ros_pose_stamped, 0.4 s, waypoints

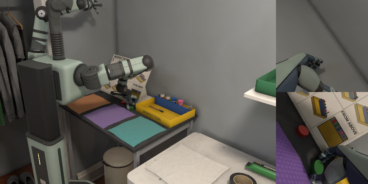R 425 -219 13, 3 -5 -100, 100 -5 3, 42, tips 12 12 104, 20 66 105, 5 67 105, -8 34 55. L 546 138 630, 79 18 -58, -44 -49 -75, 80, tips 12 7 104, 18 -85 106, 3 -86 105, -11 -86 102. Base. Camera -872 -1075 757, 79 49 -38, 53 -85 0
right_pose: {position: {x: 0.4248, y: -0.2194, z: 0.0134}, orientation: {x: 0.726, y: 0.687, z: -0.008, w: 0.029}}
right_gripper: {position: 0.0420}
right_thumb: {thumb_x: 0.0123, thumb_y: 0.0122, thumb_z: 0.1042}
right_index: {index_x: 0.0200, index_y: 0.0664, index_z: 0.1050}
right_middle: {middle_x: 0.0049, middle_y: 0.0671, middle_z: 0.1048}
right_ring: {ring_x: -0.0083, ring_y: 0.0338, ring_z: 0.0553}
left_pose: {position: {x: 0.5457, y: 0.1376, z: 0.6301}, orientation: {x: -0.791, y: 0.407, z: -0.349, w: 0.296}}
left_gripper: {position: 0.0797}
left_thumb: {thumb_x: 0.0124, thumb_y: 0.0068, thumb_z: 0.1040}
left_index: {index_x: 0.0178, index_y: -0.0852, index_z: 0.1056}
left_middle: {middle_x: 0.0032, middle_y: -0.0859, middle_z: 0.1050}
left_ring: {ring_x: -0.0108, ring_y: -0.0864, ring_z: 0.1019}
base: {forward: 0.0000, left: 0.0000, turn_left: 0.000}

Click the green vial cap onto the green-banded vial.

right_pose: {position: {x: 0.4249, y: -0.2195, z: 0.0137}, orientation: {x: 0.726, y: 0.687, z: -0.007, w: 0.030}}
right_gripper: {position: 0.0309}
right_thumb: {thumb_x: 0.0124, thumb_y: 0.0183, thumb_z: 0.1042}
right_index: {index_x: 0.0200, index_y: 0.0614, index_z: 0.1050}
right_middle: {middle_x: 0.0048, middle_y: 0.0608, middle_z: 0.1047}
left_pose: {position: {x: 0.5455, y: 0.1376, z: 0.6301}, orientation: {x: -0.791, y: 0.407, z: -0.349, w: 0.296}}
left_gripper: {position: 0.0796}
left_thumb: {thumb_x: 0.0124, thumb_y: 0.0066, thumb_z: 0.1040}
left_index: {index_x: 0.0178, index_y: -0.0853, index_z: 0.1048}
left_middle: {middle_x: 0.0033, middle_y: -0.0861, middle_z: 0.1049}
left_ring: {ring_x: -0.0109, ring_y: -0.0865, ring_z: 0.1019}
base: {forward: 0.0000, left: 0.0001, turn_left: 0.000}
